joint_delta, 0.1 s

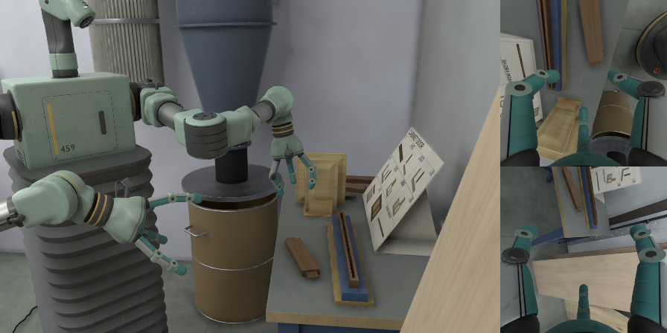R joints 62 35 -68 113 -117 51 -142, 492 46 220, 21 83 -51, 89 6 45, 142, tips 0 -82 147, 71 41 147, -71 41 147. L joints 84 -11 85 121 -39 -113 9, 377 479 188, 15 14 -98, -14 -98 -16, 81, tips 0 49 147, 42 -24 146, -42 -24 146. Torso joints 363. Base. Camera 1173 -295 600, -75 58 -31, 62 79 -2

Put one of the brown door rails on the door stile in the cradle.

L446496527389513507512501t500500500i500500500m500500500 B500500500
